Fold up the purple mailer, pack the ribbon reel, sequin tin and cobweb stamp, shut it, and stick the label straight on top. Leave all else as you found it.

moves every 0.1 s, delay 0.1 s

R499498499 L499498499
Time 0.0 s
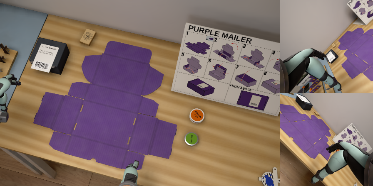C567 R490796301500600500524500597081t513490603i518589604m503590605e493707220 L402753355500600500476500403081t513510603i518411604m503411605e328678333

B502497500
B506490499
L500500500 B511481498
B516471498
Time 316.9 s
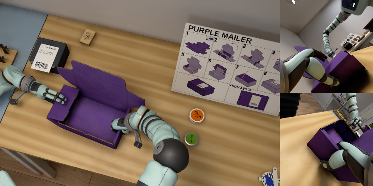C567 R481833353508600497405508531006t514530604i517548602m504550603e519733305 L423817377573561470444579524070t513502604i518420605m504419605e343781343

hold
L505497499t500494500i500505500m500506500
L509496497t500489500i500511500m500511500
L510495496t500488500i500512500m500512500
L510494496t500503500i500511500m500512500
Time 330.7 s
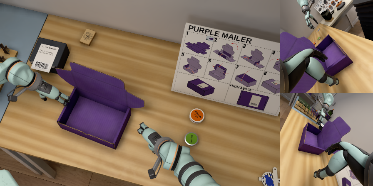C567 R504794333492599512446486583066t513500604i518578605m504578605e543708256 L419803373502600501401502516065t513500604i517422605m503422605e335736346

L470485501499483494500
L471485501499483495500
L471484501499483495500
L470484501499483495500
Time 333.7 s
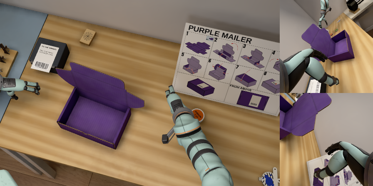C567 R532791368517592535469471590066t513500604i517578605m504578605e545720270 L400794375514599503403514478065t513500604i517422605m503422605e315730330

R536515511494513495500e503525511
R532519505491511498500e502526511 Le501499501
R526521501490508501500e502525508
R520522497490506503500e501524509
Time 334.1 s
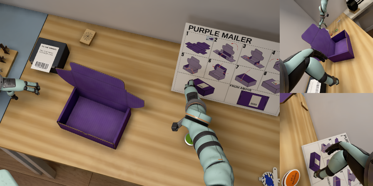C567 R546798372526594524483480597066t513500604i517578605m504578605e546728274 L400794375514599503404514478065t513500604i517422605m503422605e315730330

R513522494490503505500e500521507
R507519494491501506500e500521506
R503516494493499507500
R501514494495498507500
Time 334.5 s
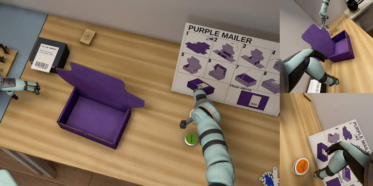C567 R553808370520598507489495599066t513500604i517578605m504578605e546738276 L400794375514599503403514478065t513500604i517422605m503422605e315730330

R500510495497499507500
R499507496498499506500
R499503497499499503500
R499500499500499501500
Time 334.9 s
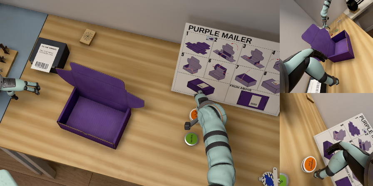C567 R552814368510600501487500599066t513500604i517578605m504578605e547744277 L400794375514599503403514478065t513500604i517422605m503422605e315730330

R499499499
hold
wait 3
R499498498
R498497497
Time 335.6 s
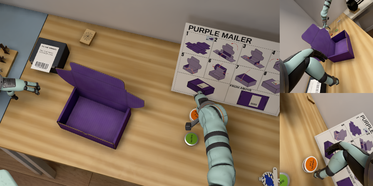C567 R552814368509600501486500599066t513500604i517578605m504578605e547744276 L400794375514599503403514478065t513500604i517422605m503422605e315730330

hold
hold
R500499499
R500501499t500499500i500501500m500501500
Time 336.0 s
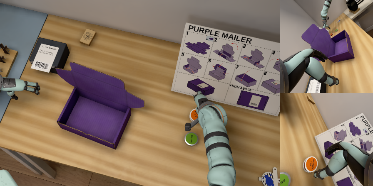C567 R552814368509600501486500599066t513500604i517578605m504578605e547744276 L400794375514599503403514478065t513500604i517422605m503422605e315730330

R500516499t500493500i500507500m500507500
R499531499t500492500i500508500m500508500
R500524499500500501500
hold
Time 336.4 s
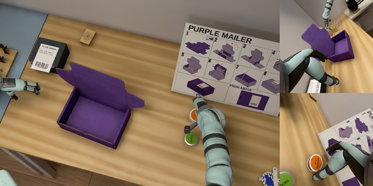C567 R552823368508600501486500599080t513493604i518586605m504585605e546749278 L400794375514599503403514478065t513500604i517422605m503422605e315730330

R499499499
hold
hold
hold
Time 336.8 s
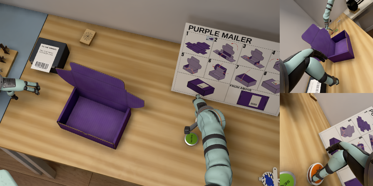C567 R552824368508600501486500599081t513492604i518587605m504586605e546751278 L400794374514599503403514478065t513500604i517422605m503422605e315730330

hold
hold
R510498488e504498494
R521498477
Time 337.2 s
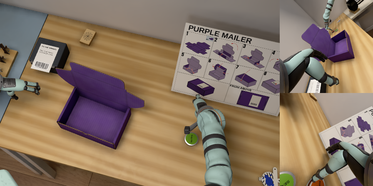C567 R553824368508600501486500599081t513492604i518587605m504586605e546751278 L400794375514599503403514478065t513500604i517422605m503422605e315730330

R525498473
R524498474
R513498484
R503498495
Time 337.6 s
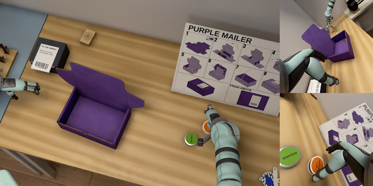C567 R563824357508600501486500599081t513492604i518587605m504586605e550750269 L400793374514599503403514478065t513500604i517422605m503422605e315730330

hold
hold
hold
hold
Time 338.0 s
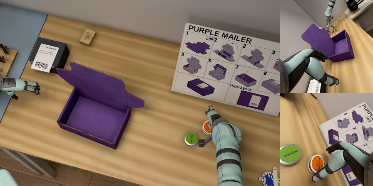C567 R563824357508600501486500599081t513492604i518587605m504586605e551750268 L400794375514599503403514478065t513500604i517422605m503422605e315730330

R500508498t500506500i500495500m500494500
R500517499
R500519499t500506500i500495500m500494500
R500517499t500505500i500496500m500495500
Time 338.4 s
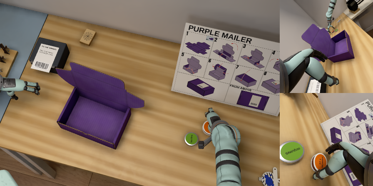C567 R564830357508600501486500599070t513498604i517581605m504581605e550754269 L400794375514599503403514478065t513500604i517422605m503422605e315730330

R499510499t499506500i500495500m500495500
R499502499t499506500i500495500m500495500
Rt500506500i500495500m500495500
Rt500505500i500495500m500495500
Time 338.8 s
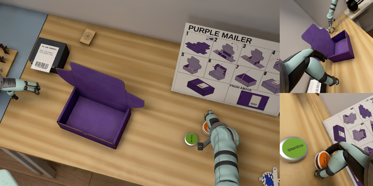C567 R564833357508600501486500599060t512504604i517576605m504576605e550757270 L400794375514599503403514478065t513500604i517422605m503422605e315730330

Rt500505500i500495500m500495500
Rt500505500i500495500m500495500
Rt500505500i500495500m500495500
Rt500505500i500495500m500495500
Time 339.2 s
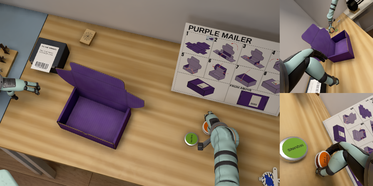C567 R564833357508600501486500599048t513509604i517570605m504569605e550757270 L400794375514599503403514478065t513500604i517422605m503422605e315730330

Rt500501500i500499500m499500500
Rt501509500i500496500m500499500
Rt501517498i500491499m500496499
R499497499t501522497i500487499m500493499
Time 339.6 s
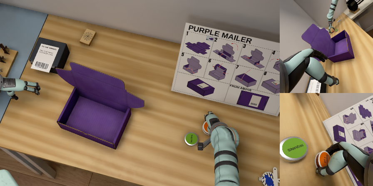C567 R564833357508600501486500599046t513510605i517569605m503569605e550757270 L400794375514599503403514478065t513500604i517422605m503422605e315730330

R499489499i500487498
R499481499t501520496i500485498m500491498
R499478499e501485500
R499478499e500484500
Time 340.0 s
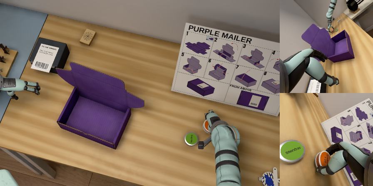C567 R564827356508600501486500599044t513512604i518568605m503568605e550752269 L400794375514599503403514478065t513500604i517422605m503422605e315730330

R499486499e500493500
R500495499e499499501
Re499502502
hold
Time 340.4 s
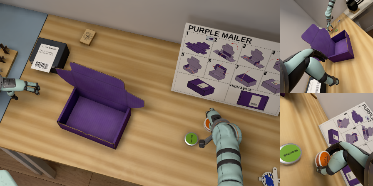C567 R564824357508600501486500599044t513512604i518568605m503568605e551749268 L400794375514599503403514478065t513500604i517422605m503422605e315730330

hold
R479492492
R459486485
R452484483
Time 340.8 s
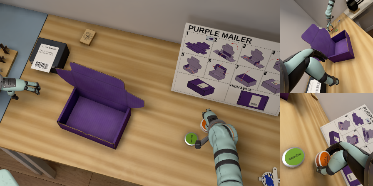C567 R558822355508600501486500599044t513512604i518568605m503568605e551747267 L400794375514599503403514478065t513500604i517422605m503422605e315730330

R451485485
R451486487
R450487489499500500500
R450488491
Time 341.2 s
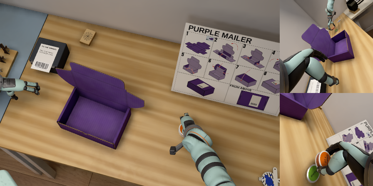C567 R537816349509600501486500599044t513512604i518568605m503568605e551735263 L400794375514599503403514478065t513500604i517422605m503422605e315730330

R450487493
R450488495
R450489498
R450490502
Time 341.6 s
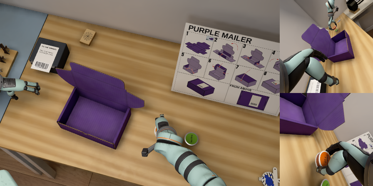C567 R514812346509600501486500599044t513512604i518568605m503568605e550734266 L400794374514599503403514478065t513500604i517422605m503422605e315730330

R451491505
R451493508
R451495510
R453497514e474503539
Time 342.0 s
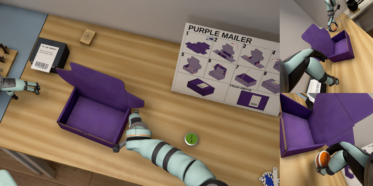C567 R492809349509600501486501599044t513512604i518568605m503568605e545735278 L400794375514599503403514478065t513500604i517422605m503422605e315730330

R455500517e470504539
R459505518e470509535
R466511517e474514528
R481524510e483521518
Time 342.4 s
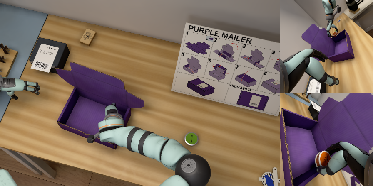C567 R473810357509600500486501599044t513512604i518568605m503568605e533737295 L399794375514599503403514478065t513500604i517422605m503422605e315730330

R494534503501500501500i498485498m501492499e492527509
R500537499 L501498498
R502534498
R501526498
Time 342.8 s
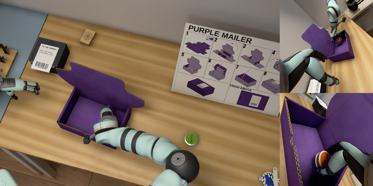C567 R469825360508600500487501599044t513512604i517568605m503568605e527748300 L399794375514599503403514478065t513500604i517422605m503422605e315730330

R500517498
R501507499
R501501499
hold
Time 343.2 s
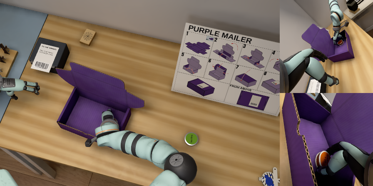C567 R469832360508600501486500599044t513512604i517568605m503568605e526755301 L399794375514599503404514478065t513500604i517422605m503422605e315730329

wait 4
R501498499
hold
hold
R501499499t501516498i499489499m501494499
Rt500505500i500496500m500498500
Rt500499500i500501500m500501500
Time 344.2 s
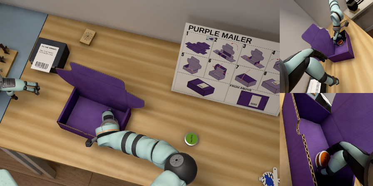C567 R470832360508600501486500599044t513511604i517568605m504568605e527755300 L399794375514599503403514478065t513500604i517422605m503422605e315730330

Rt500499500i500501500m500501500
Rt500499500i500502500m500502500
Rt500498500i500502500m500502500
Rt500494500i500506500m500506500
Rt500489500i500511500m500510500
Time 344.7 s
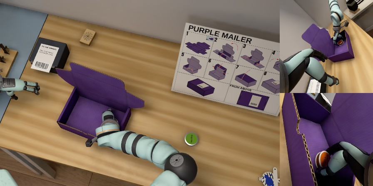C567 R470832360508600501486500599049t512509604i517571605m503570606e527755300 L399794375514599503403514478065t513500604i517422605m503422605e315730330

Rt500486500i500512500m500514500
Ri500509500
hold
hold
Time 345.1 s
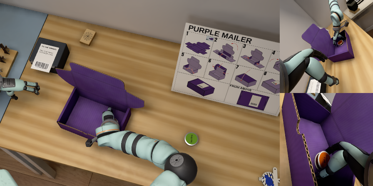C567 R470832360508600501486500599078t512494605i517585605m503585606e527755300 L399794375514599503403514478065t513500604i517422605m503422605e315730330

hold
hold
R500495498
R500481498
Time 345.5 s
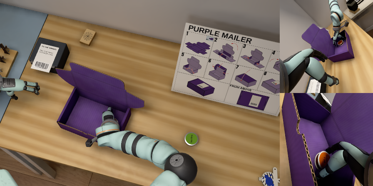C567 R470832359508600501486500599079t512493604i517585606m503585606e527754300 L399794375514599503403514478065t513500604i517422605m503422605e315730330

R501465499e502474500
R501458499
R502460498
R510468494
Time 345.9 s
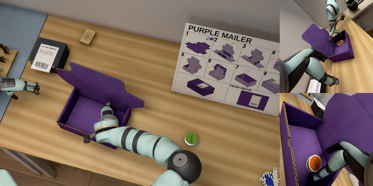C567 R470818359508600501486500599079t512493604i517585606m503586606e528745300 L399794375514599503403514478065t513500604i517422605m503422605e315730330

R521478489
R533490484
R542498480
R545502479
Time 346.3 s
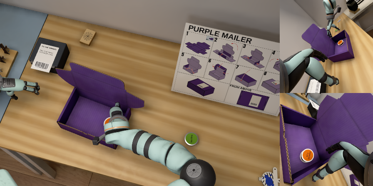C567 R481810354508600501486500599079t512493604i517585606m503586606e536738292 L399794375514599503403514478065t513500604i517422605m503422605e315730330

R545503481e522495466
R546504483
R546504484
R546506486
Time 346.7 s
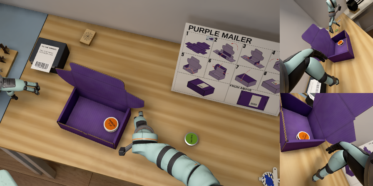C567 R502812346508600501486500599079t512493604i517585606m503586606e547737275 L399794374514599503403514478065t513500604i517422605m503422605e315730330

R546507489
R547509492
R547510495
R546511499e502497492
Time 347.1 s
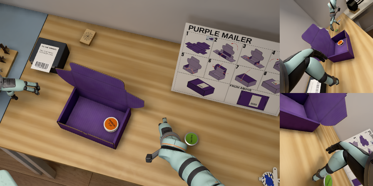C567 R523816342508600501486500599079t512493604i517585606m503586606e552736262 L400794374514599503403514478065t513500604i517422605m503422605e315730330

R545512502
R542513505
R537512507
R521506505
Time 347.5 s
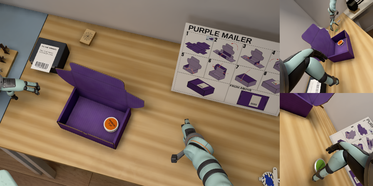C567 R542823344507600501486500599079t512493604i517585606m503586606e552736261 L400794375514599503403514478065t513500604i517422605m503422605e315730330

R506501501
R500499499
hold
R499498499
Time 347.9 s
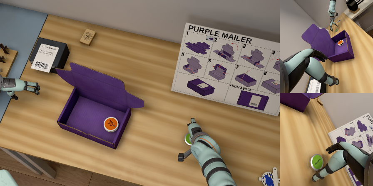C567 R546824345508600501486500599079t512493604i517585606m503586606e552737262 L400794374514599503403514478065t513500604i517422605m503422605e315730330

hold
hold
R498499499
hold
hold
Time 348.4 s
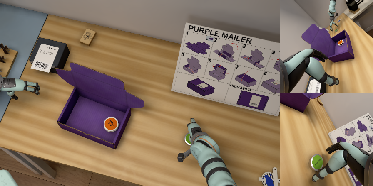C567 R546824345508600501486500599079t512493604i517585606m503586606e552737262 L400794375514599503403514478065t513500604i517422605m503422605e315730330

hold
R498508499t500505500i500497500m500496500
R498517500
R499519500m500496500
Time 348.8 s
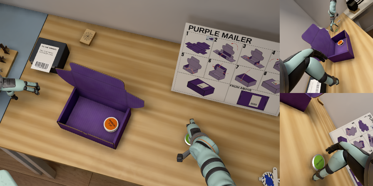C567 R545827345508600501486500599075t512496605i517583606m503584606e552738263 L399794374514599503403514478065t513500604i517422605m503422605e315730330

R499517500t500504500i500497500m500496500
R500510499t500504500i500497500m500496500
Rt500505500i500497500m500496500
Rt500504500i501497500m500496500
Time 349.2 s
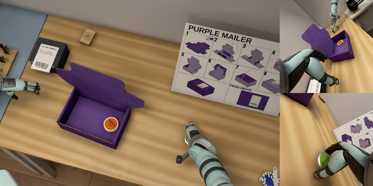C567 R545833345508600501486500599065t513501605i517579606m503579606e551743265 L400794375514599503403514478065t513500604i517422605m503422605e315730330

Rt500504500i501497500m500495500
R499499499t500504500i500497500m500495500
Rt500504500i500497500m500495500
Rt500504500i500497500m500495500
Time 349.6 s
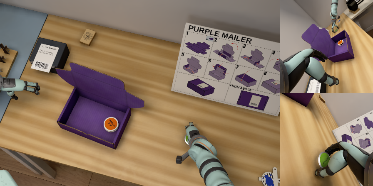C567 R545833345508600501486500599056t513506605i518576606m503573606e551743265 L400794374514599503403514478065t513500604i517422605m503422605e315730330

Rt500504500i500497500m500495500
Rt500504500i500497500m500495500
Rt500499500i500497500m500500499
Ri500497500
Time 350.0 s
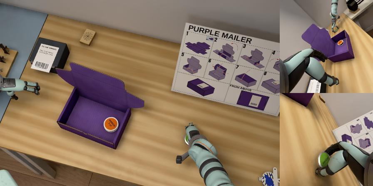C567 R545833345508600501486500599050t513508605i518573606m503569606e551743265 L400794374514599503403514478065t513500604i517422605m503422605e315730330

Ri500497500
Ri500496500
R499497499
R499489499i500496500
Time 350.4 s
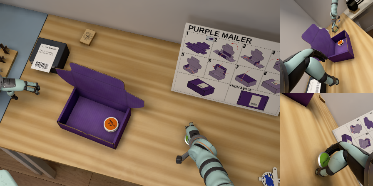C567 R545833345508600501486500599050t513507605i518570606m503570605e551743265 L400794375514599503403514478065t513500604i517422605m503422605e315730330

R499481499i500499500
R499478499t500508499i500496499m500498500
R499479498t501516499i500492499m500495500
R499487498t501522497i500488498m500493499
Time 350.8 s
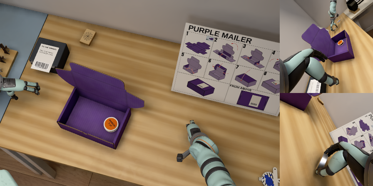C567 R545826345508600501486500599046t513509604i518567605m503569605e552739263 L400794374514599503403514478065t513500604i517422605m503422605e315730330

R499495499t501520496i500487498m500491499
Rt501512497m500492499
Rt500504499i499494499m500495500
Rt500499501i499498500m500498501
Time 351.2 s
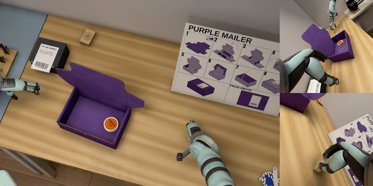C567 R545823345508600501486500599025t513523603i518559604m503562604e552737262 L399794374514599503403514478065t513500604i517422605m503422605e315730330

R496502498
R491503496m500499500
R489503496t500504500i500497500m500496500e499501504
R490505496
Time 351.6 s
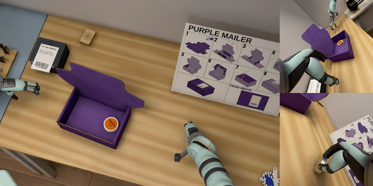C567 R542824345508600501486500599027t513520604i517557605m503562605e552737262 L399794374514599503403514478065t513500604i517422605m503422605e315730330

R490506495
R491508495
R491507497t500504499i500497500m500495499
R491506496
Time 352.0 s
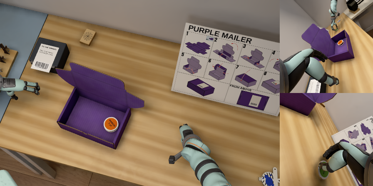C567 R538827343508600501486500599020t513524604i517555604m503558605e552739262 L400794375514599503403514478065t513500604i517422605m503422605e315730330

R493504497t500502501i500498501m500496500
Ri500498501m500496501
Rt500501501i500497501m500496501
Rt500504500i500495500m500495500
